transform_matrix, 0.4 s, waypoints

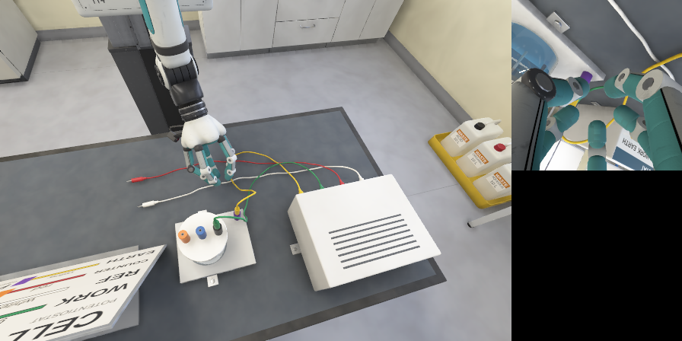R 562 148 933, 64 19 -74, -5 98 20, 33, tips 0 -25 147, 24 -8 147, 15 20 147, -14 20 146, -24 -8 147. Base. Camera 853 133 1444, -48 18 -86, 25 97 6
matrix: -0.764 -0.053 0.643 0.562 0.088 0.979 0.185 0.148 -0.639 0.199 -0.743 0.933; gripper: 0.033; thumb: 0.000 -0.025 0.147; index: 0.024 -0.008 0.147; middle: 0.015 0.020 0.147; ring: -0.014 0.020 0.146; little: -0.024 -0.008 0.147
base: 0.000 0.000 0.000

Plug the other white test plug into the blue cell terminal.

matrix: -0.831 -0.323 0.452 0.564 -0.291 0.946 0.140 0.112 -0.473 -0.015 -0.881 0.971; gripper: 0.034; index: 0.023 -0.008 0.147; little: -0.024 -0.008 0.146
